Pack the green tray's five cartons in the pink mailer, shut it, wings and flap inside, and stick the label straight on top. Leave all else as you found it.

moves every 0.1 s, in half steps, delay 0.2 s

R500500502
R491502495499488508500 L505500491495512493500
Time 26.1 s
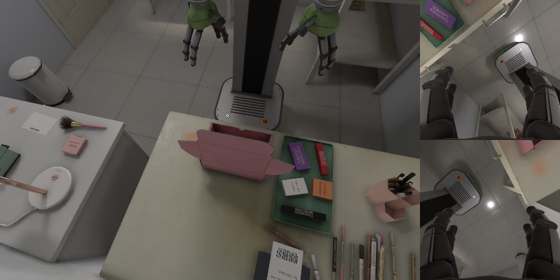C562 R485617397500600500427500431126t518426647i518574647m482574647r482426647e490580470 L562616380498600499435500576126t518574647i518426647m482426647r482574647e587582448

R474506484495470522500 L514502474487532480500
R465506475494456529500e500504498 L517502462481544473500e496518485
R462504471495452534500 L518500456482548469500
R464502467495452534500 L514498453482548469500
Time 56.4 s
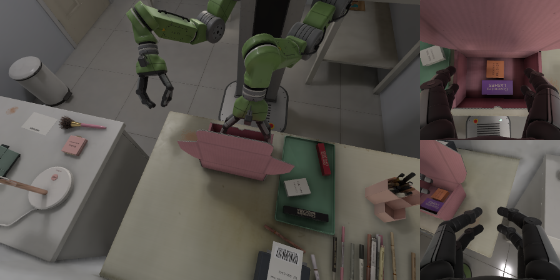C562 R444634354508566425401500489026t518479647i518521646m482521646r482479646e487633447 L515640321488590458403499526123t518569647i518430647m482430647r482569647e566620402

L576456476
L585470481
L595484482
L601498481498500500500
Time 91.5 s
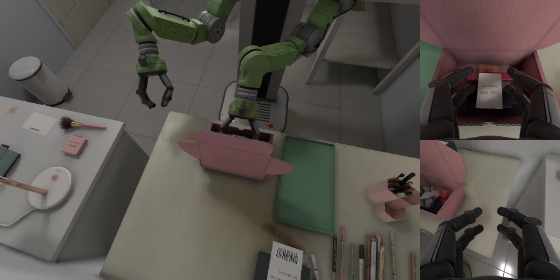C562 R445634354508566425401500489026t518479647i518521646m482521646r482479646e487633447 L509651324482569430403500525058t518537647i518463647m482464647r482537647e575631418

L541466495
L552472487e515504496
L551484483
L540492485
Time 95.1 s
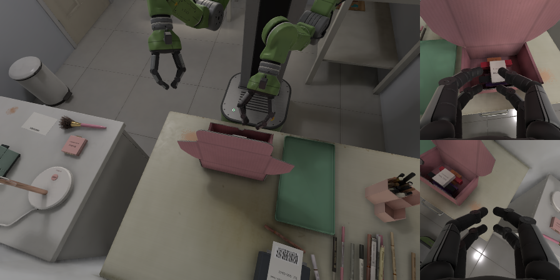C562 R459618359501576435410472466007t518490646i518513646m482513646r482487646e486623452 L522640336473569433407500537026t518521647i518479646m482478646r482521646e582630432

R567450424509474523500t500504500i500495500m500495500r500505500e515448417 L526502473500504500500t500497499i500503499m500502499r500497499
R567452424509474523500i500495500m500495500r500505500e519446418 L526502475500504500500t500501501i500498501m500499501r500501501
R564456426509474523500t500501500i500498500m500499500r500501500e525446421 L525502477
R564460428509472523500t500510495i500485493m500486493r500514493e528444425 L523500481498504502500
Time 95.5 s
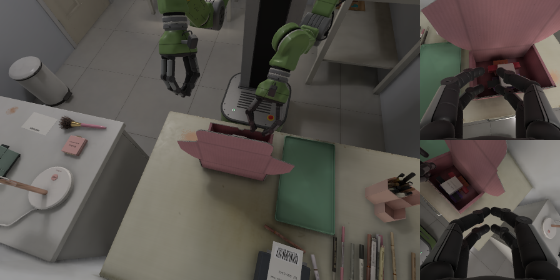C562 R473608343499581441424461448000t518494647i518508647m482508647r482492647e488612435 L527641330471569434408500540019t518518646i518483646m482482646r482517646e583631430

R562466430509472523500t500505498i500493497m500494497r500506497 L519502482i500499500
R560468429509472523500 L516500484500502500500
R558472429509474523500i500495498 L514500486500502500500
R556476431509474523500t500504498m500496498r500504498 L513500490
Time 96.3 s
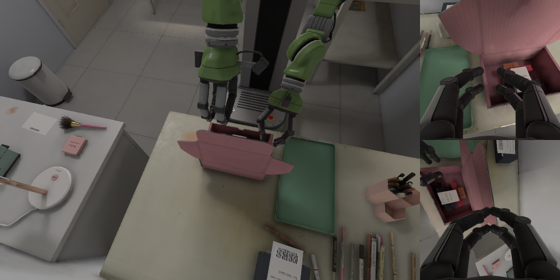C562 R497596313491588453466453418000t518495646i518507647m482506646r482494646e502586407 L534642322468568435410500544022t518519647i518481647m482481647r482519647e585631427

R513500482499492508500
L500498500500500500500
L500498502
R497498504500500498500m500496498r500503498
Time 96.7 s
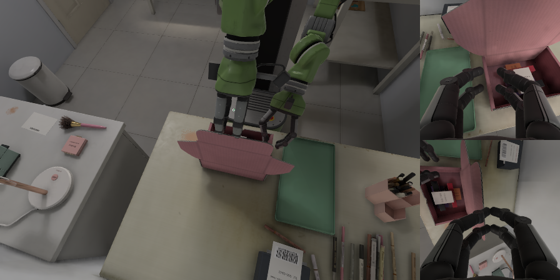C562 R503596306488588455478453414000t518495646i518507646m482506646r482494646e506578402 L535642321468568434410500544022t518519647i518481647m482481647r482519647e585631427

R498500502
R498500502500500500500m500497499
Rt500502499m500497499r500504499
hold
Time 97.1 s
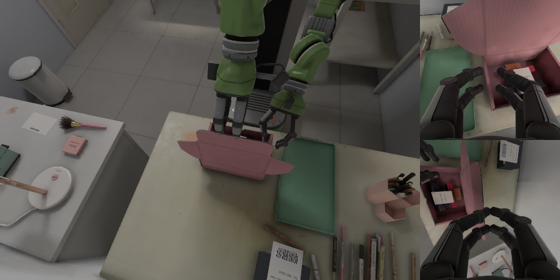C562 R502596306488588455478453414000t518495646i518507646m482506646r482493646e506578401 L535642321468568434410500544022t518519647i518481647m482481647r482519647e585631427

hold
R499498504 L497498504
R497498506 L497498506
Ri500497498
hold
R500498502
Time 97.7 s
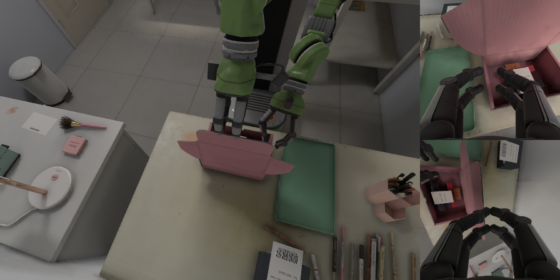C562 R502596306488588455478453414000t518494646i518507646m482506646r482493646e506578402 L535642321468568434410500544022t518519647i518481647m482481647r482519647e585631427

hold
R500500502 L500506500
R501504504 L500522500
R501508504 L500534500
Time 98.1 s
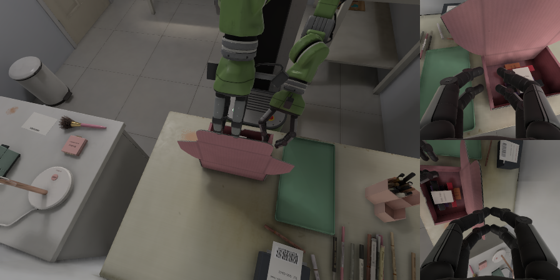C562 R502596306488588455478453414000t518494646i518507646m482506646r482493646e506578402 L535642322468568434410500544022t518519647i518481647m482481647r482519647e585631427

R501510504 L500536500
R499510504i500496499 L500530502
R501510504 L500526502
R501506504 L500516502
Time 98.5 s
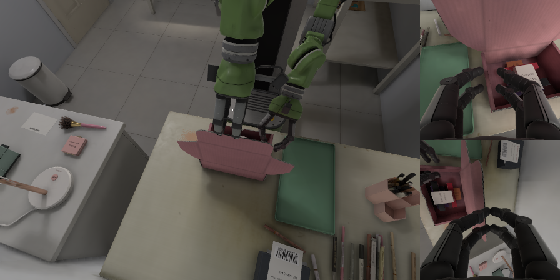C562 R502597306488588455478453414000t518494646i518507646m482506646r482493646e506580402 L535648321468568434410500544022t518519647i518481647m482481647r482519647e586632428

hold
R499500504
Rt500502499
hold
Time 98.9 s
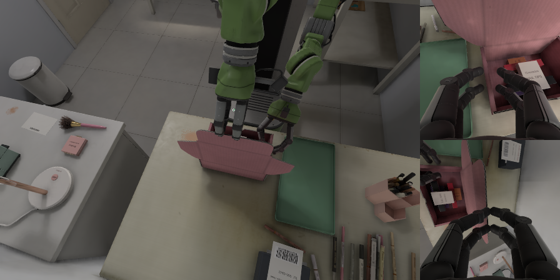C562 R502599306488588454478453414000t518495646i518507646m482506646r482493646e506581402 L535652321468568434410500544022t518519647i518481647m482481647r482519647e587633429

Lt500494500i500505500m500506500r500494500
R500502502
R499506504 Lt500494500i500505500m500506500r500494500
R499514506498498500500 Lt500495500i500506500m500506500r500495500
R501518510496498501500t500503499i500494498m500494498r500505498 Lt500498499i500502499m500502499r500498499
R504518517492500501500t500507497i500489495m500488495r500508497 Lt500495498i500506498m500507497r500493497
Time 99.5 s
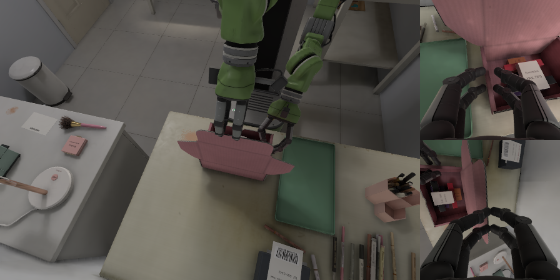C562 R502599306488588454478453415000t518495646i518508646m482507646r482494646e506582402 L535652321468568434410500544012t518513647i518485647m482486647r482513647e586633429

R505518523490500503500t500509496i500487494m500485493r500507497 Lt500493497i500510496m500511495r500488495
R506520527488500502500r500506498 Lt500492496i500511495m500514494r500486494
R506524529487500504500t500505498i500491496m500489495r500501500
R506530531485500504500 Lt500499499i500502498m500509496r500492496
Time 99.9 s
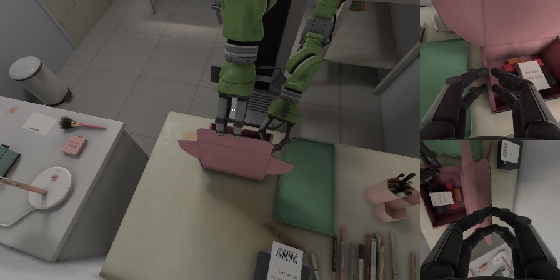C562 R503601309487585449479447418000t518496646i518507646m482510647r482500643e507589406 L535652321468568434410500544000t518508645i518492645m482488646r482511646e586633429

R506538529485500504500t500505498m500488495 Lt500502501i500498501m500504498r500496498
R506548527485500504500i500490497r500501501 Li500498501
R505558525485500506500t500502500i500494499m500491497r500497503 Lm500505498
R503572521483500506500m500492497r500496503e503588551 Lt500497499i500504498m500510496r500491496e500498500
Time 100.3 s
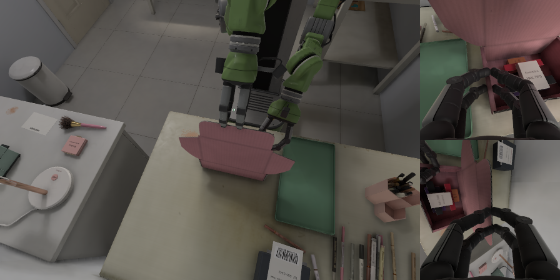C562 R505602315485577438481436425000t518496646i518508646m482511648r482501642e508602413 L535652321468568434410500544000t518507645i518493644m482488646r482511646e586633429

R502572512481500506500t500502499 Lt500494497i500508496m500514494r500487494
R503560510479500507500 L500500502i500507497
R501552508479500507500i500495498 Lt500499499i500502499m500509497r500492497
R499550504479500505500t500502499r500502499 Lt500502501i500498501m500504499r500496499
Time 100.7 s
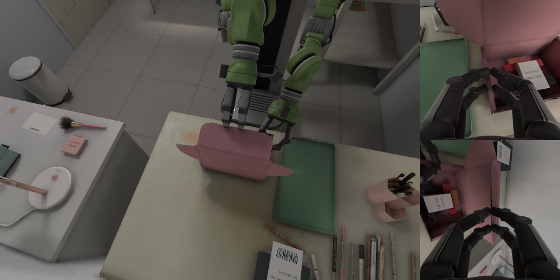C562 R506613319483567428483426435000t518495647i518508646m482509647r482496645e509619424 L535652321468568434410500544000t518506645i518494644m482489646r482510646e586633429

R498544500481500506500
R497540496485500504500m500494498
R497532494490500503500 Lt500497499i500504499m500510496r500491496
R497520496492502503500 Lt500494497i500508496m500514494r500487494
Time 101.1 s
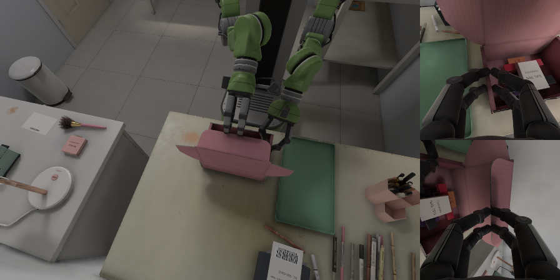C562 R506622320480555419487416447000t518495646i518508646m482508647r482495645e509630434 L535652321468568434410500544000t518508645i518492644m482488646r482511646e586633429

R500504500500500500500 Li500507497
R501478508508500497500 Lt500499499i500502499m500509496r500491496
R503458510515500496500 Lt500502501i500497501m500504499r500496499
R503448508519500496500i500496498m500495498
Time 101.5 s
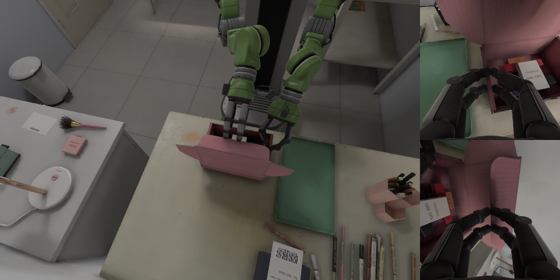C562 R505626319479551416488414451000t518495646i518508646m482508647r482495645e509633437 L535652321468568434410500544000t518506644i518494644m482489646r482510646e586633429

R501442504521500495500 Li500498501
R500440502523500493500 Lt500497499i500504499m500509496r500491496
R498438498521500495500t500503498i500495498m500493497r500505498 Lt500494497i500508496m500514494r500487494
R499438496519500494500t500505498i500493497m500491496r500507497 Li500508497
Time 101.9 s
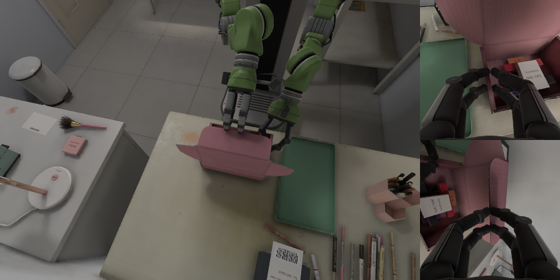C562 R506617320481561423485421441000t518496646i518506646m482507647r482495645e509624429 L535652321468568434410500544000t518508645i518492644m482488647r482511646e587633429

R498450498515500496500t500506497i500491496m500490495r500508496 Lt500499499i500502499m500509496r500491496
R498474500t500507497i500490496m500489495r500510496 Lt500502501i500498501m500504499r500496499
Rt500508496i500488495m500487494r500511495
Rt500510496i500487495r500512495
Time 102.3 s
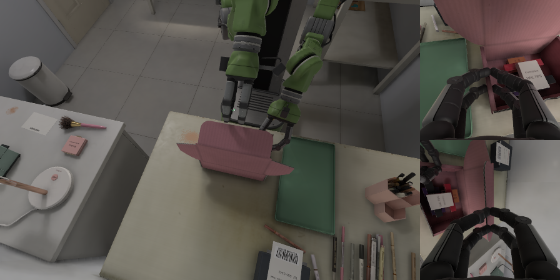C562 R506605319483572432482430430000t518495646i518506645m482507646r482495645e510611420 L535652321468568434410500544000t518506644i518494644m482489646r482511646e587633429

R500498502500500500500 Lt500497499i500504499m500509496r500491496
Ri500487494m500487494 Lt500494497i500508496m500513494r500487494
Rt500503498i500496498m500496498r500502499 Lt500495498i500507497
R494496503500500498500t500500499i500498499m500498499r500500499 L500498502t500497499i500504498m500511496r500489496e500488500
R483488506501500494500t500493500i500505500m500505500r500493501 L500496502t500504500i500497500m500503498r500498498
R471482506501498490500t500486500i500513500m500512500r500486501 Lt500512501i500488502m500493500r500507500
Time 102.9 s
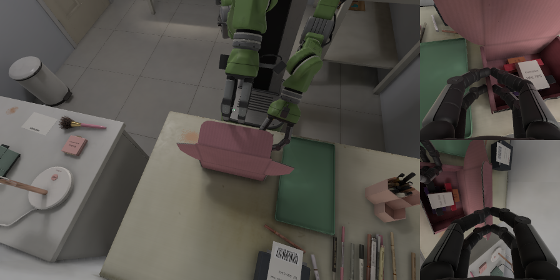C562 R506604319483573433482431430000t518495647i518507646m482507646r482495645e510610419 L535652321468568434410500544000t518506644i518494644m482489646r482510646e587633429

R463480507502498486500t500485500i500515500m500514500r500485501 L500496502t500514502i500486503m500490501r500510501
R459476507502498484500 Lm500490501r500510501
R457478506504498482500t500496500i500505500 L500494502m500494501r500506501
R455482506505498480500r500498500 L500494502m500498500r500502500
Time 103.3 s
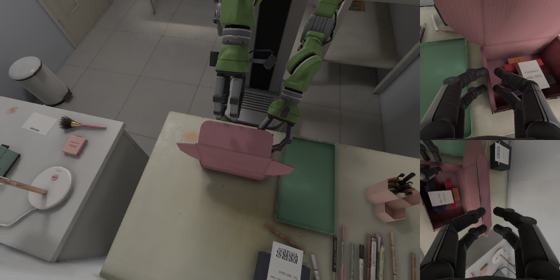C562 R501602320489574434478433429018t518482647i518517646m482516646r482484646e505607419 L535652321468568434410500544015t518517646i518485645m482484646r482516646e587632429

R455486504505498480500 L500494502
R457492502503498480500t500501500m500499500 L500484502500502500500i500499500
R460496501502498482500m500499500r500501500 L500464502498508498500
R458502500502498482500 L504452501495518495500
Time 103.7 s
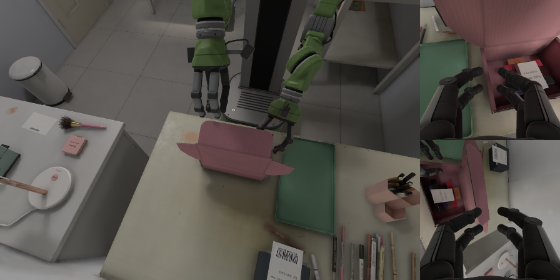C562 R492598321500577436471439426028t518478647i518522646m482522646r482478646e497602417 L535651321468568434410500544025t518521647i518480647m482479647r482521647e587631429

R458506500502498482500 L506452499493528495500
R456510498502498482500 L510456497493534493500
R454516498502498482500 L515458492491534493500
R452522496502496482500 L522452485491534493500
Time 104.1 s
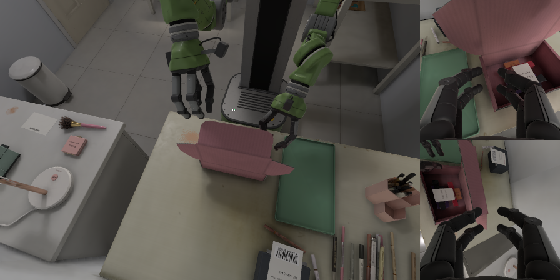C562 R483599320511578438464445425027t518479647i518522646m482521646r482479646e489600417 L535642321461567436416504555026t518521647i518479647m482479646r482521647e587629427

R454526496502496482500 L529442476493536493500
R456528494503498480500 L537432465493536493500
R462530495503498480500 L541428453493534493500
R469532494502496482500 L535434446491534493500
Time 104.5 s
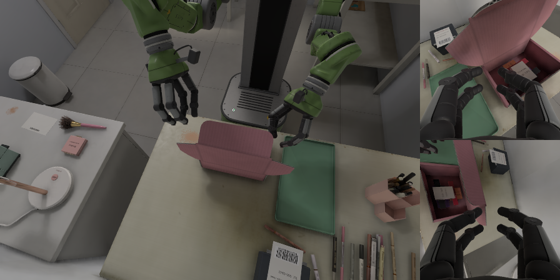C562 R474603319523577440459452423027t518479647i518522646m482521646r482479646e480598417 L539632318450566444433512574026t518521647i518479647m482479646r482521647e589625420

R474530495502496482500 L527446447491536493500
R481530493503498480500 L517462450493536493500
R487530494503498480500 L508476455493534493500
R491528495502498482500 L501488460491534493500
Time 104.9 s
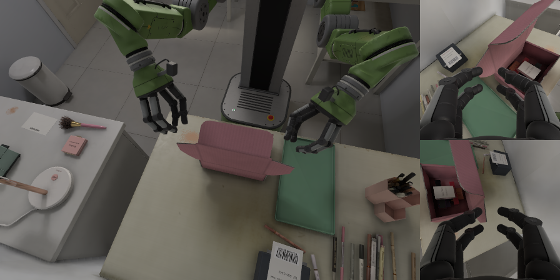C562 R467610317535574442455459421027t518479647i518522646m482521646r482479646e474597417 L546619307440566454455520587026t518521647i518479647m482479646r482521647e592614404

R495526495500498486500 L495498465491534493500
R501524496500498488500 L488508472491532493500
R504520497499498490500 L482516481493528495500
R506512499501498494500 L483514490495520495500
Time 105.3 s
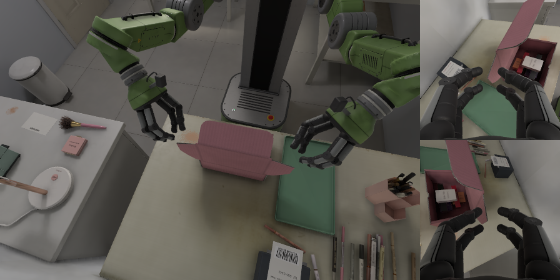C562 R465616316545570444451467419027t518479647i518522646m482521646r482479646e470597416 L546617298433567467480526594026t518521647i518479647m482479646r482521647e593604390

L490506497498510498500
hold
hold
hold
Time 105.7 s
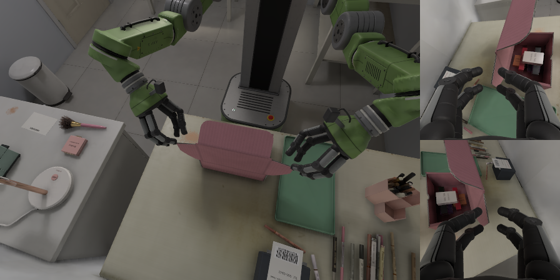C562 R466619315549568445451470418027t518479647i518522646m482521646r482479646e469597416 L543619295431568476496530595026t518521647i518479647m482479646r482521647e592600385

hold
hold
L502500500
hold
hold
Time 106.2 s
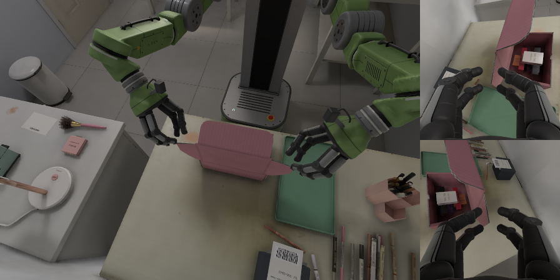C562 R466619315549568445451470418027t518479647i518522646m482521646r482479646e469597416 L543619295431568476496530595026t518521647i518479647m482479646r482521647e592600385

hold
R513512496504502499500 L488510500502502498500
R522524489510502497500 L474524499506506499500
R526528487 L472528500
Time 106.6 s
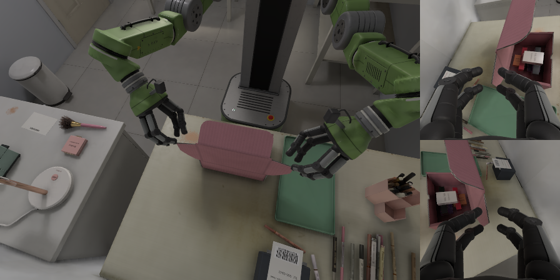C562 R466619315549568445450470419027t518479647i518522646m482521646r482479646e469597416 L543620295431568476496530595026t518521647i518479647m482479646r482521647e592600384

R523524493504502501500 L477524505502502500500
R525524497 L481522510
R520518499 L482518512
R514512502 L489512509
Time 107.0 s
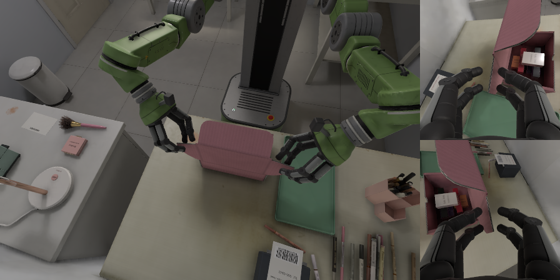C562 R471626312549570448449475418027t518479647i518522646m482521646r482479646e472597414 L537626295431569480499527596026t518521647i518479647m482479646r482521647e590599383

L496504503
hold
hold
Rt500503500i500498500m500498500r500502500 Lt500497500i500503500m500502500r500497500
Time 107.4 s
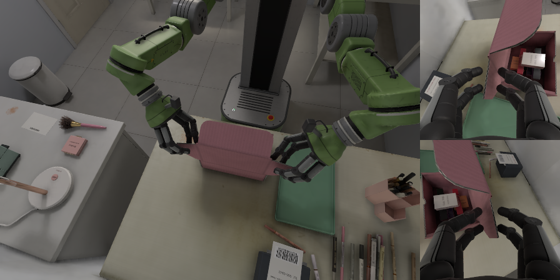C562 R473628312549570448449475418027t518479647i518522646m482521646r482479646e473599414 L535628296431569480499527596026t518521647i518479647m482479646r482521647e589601384

Rt500505500i500496500m500496500r500505500 Lt500495500i500505500m500505500r500495500
Rt500505500m500496500 Lt500495500i500505500r500495500
Rt500505500i500496500m500496500r500505500 Lt500495500i500505500m500505500r500495500
Rt500505500i500496500m500496500r500505500 Lt500495500i500505500m500505500r500495500
Rt500505500i500496500m500496500r500505500 Lt500495500i500505500m500505500r500495500
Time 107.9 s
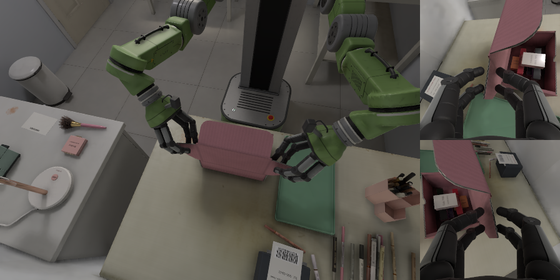C562 R473628312549570448449475418019t518483647i518519646m482518646r482483646e473599414 L536628296431569480499527596018t518517647i518483647m482482646r482517647e589601384

Rt500505500i500496500m500496500r500505500 Lt500495500i500505500m500505500r500495500
Rt500505500i500496500m500495500r500505500 Lt500495500i500505500m500505500r500495500
Rt500505500i500496500m500495500r500505500 Lt500495500i500505500m500505500r500494500
Rt500505500i500496500m500495500r500505500 Lt500495500i500506500m500505500r500494500
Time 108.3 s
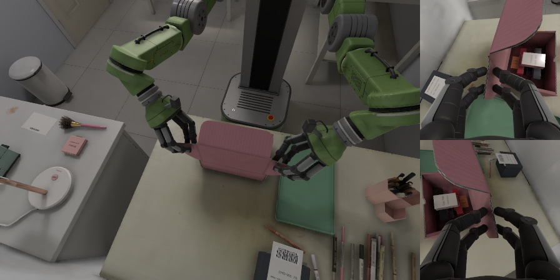C562 R473628312549570448449475418009t518490647i518514646m482513646r482488647e473599414 L536628296431569480499527596006t518511647i518488647m482488647r482512647e589601384

Rt500500499i500496500m500500499r500505500 Lt500499499i500502499m500501499r500498499
Rt500502499i500499500m500498499r500501499 Lt500496497i500508496m500506497r500493496
Rt500506498i500494498m500492497r500506497 Lt500493496i500513494m500511495r500488494
Rt500509496i500490495m500487495r500510495 Lt500490496i500515493m500514494r500485493
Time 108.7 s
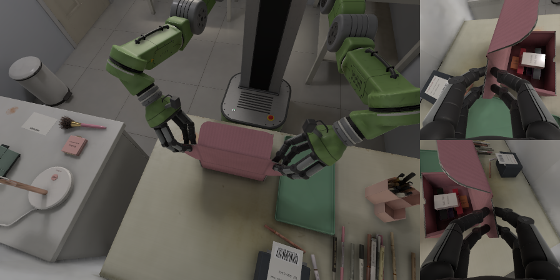C562 R473628312549570448449475418003t518492647i518511647m482511647r482493647e473599414 L536628296431569480499527596001t518508647i518490648m482491647r482509648e589601384

R501498504500502498500t500510495i500487494m500485494r500513494 L501498504500498500500m500513494r500486494
R503498508506514497500 L501496510506486499500
R504496513513526496500t500509496 L500496514512472498500t500492496
R508496515515532492500e517520512 L500496518517464496500
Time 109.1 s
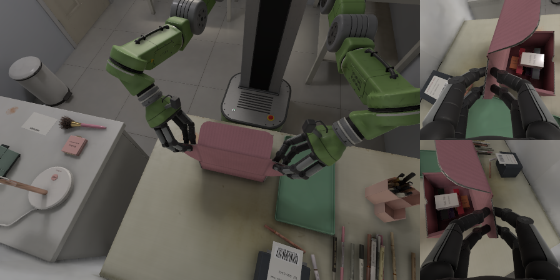C562 R473628312549570448449475418000t518494646i518510646m482509646r482494646e473599414 L535628296431569480498527596000t518506646i518491647m482492646r482508647e589601384

R508496515515534490500i500489495e517520510 L500496518516464498500
R510498513515534490500 L500496518516466500500e489514519
R513498512515534490500 L498498516518466502500e490516515
R513498512514534488500e510506503 L496498516518464504500i500512494r500489495e490510515
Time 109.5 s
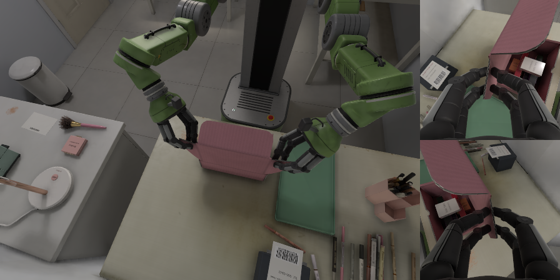C562 R474628314541573446431486429000t518494647i518509646m482510646r482495646e476603417 L536628298437573472477517596000t518507646i518492646m482492646r482507646e587604389

R513498512510534485500r500510495 L494498515517464506500
R515500510508534485500 L492498517517466508500
R515498510508534483500 L490498517517466510500
R515498508506534483500 L490498515515464512500
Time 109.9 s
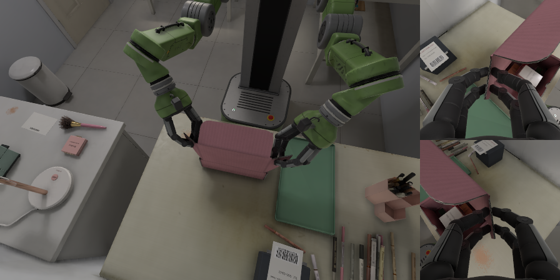C562 R476628316534576444415499447000t518494647i518508645m482510646r482495646e480606420 L535628301443575466453504588000t518508647i518493646m482491646r482506646e585607394

R515500506504534482500 L488498513513464512500
R516500504502534482500 L488498513512466514500
R516500504500534482500 L488498513510466515500t500490495i500510495r500490495
R517502506496534481500t500510495i500492496 L488500515508466519500
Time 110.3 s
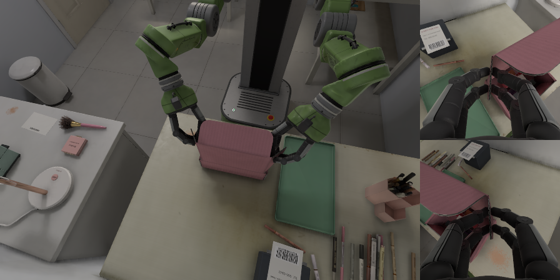C562 R479628317528575440405511469000t518494647i518508645m482509646r482495646e484609423 L534628304447575461432491573000t518508647i518494646m482492646r482506646e584609398

R519504511490532483500 L488502517501468520500
R518508517482526487500 L491504521493472521500
R517512524473520492500 L494508527483476520500
R516516530466512497500 L498512532473484519500i500509496m500512495
